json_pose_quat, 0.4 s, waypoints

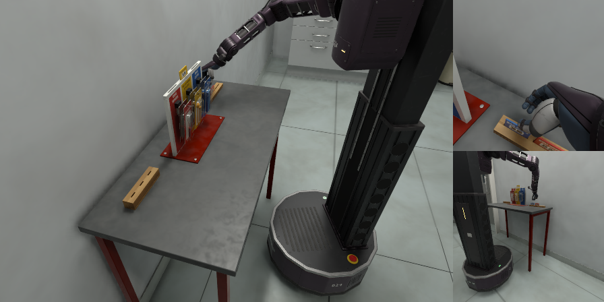R 547 -354 869, 14 36 -92, 93 -37 0, 18, tips 12 24 104, 20 55 105, 6 55 105, -8 34 55, -18 33 50. Base. Camera 534 864 1459, -5 -78 -62, -100 7 -1
{"arm": {"position": [0.547, -0.354, 0.869], "rotation": [0.111, -0.811, -0.551, -0.159], "gripper": 0.018, "thumb": [0.012, 0.024, 0.104], "index": [0.020, 0.055, 0.105], "middle": [0.006, 0.055, 0.105], "ring": [-0.008, 0.034, 0.055], "little": [-0.018, 0.033, 0.050]}, "base": [0.000, 0.000, 0.000]}

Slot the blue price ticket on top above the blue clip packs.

{"arm": {"position": [0.540, -0.361, 0.852], "rotation": [0.111, -0.812, -0.551, -0.159]}}
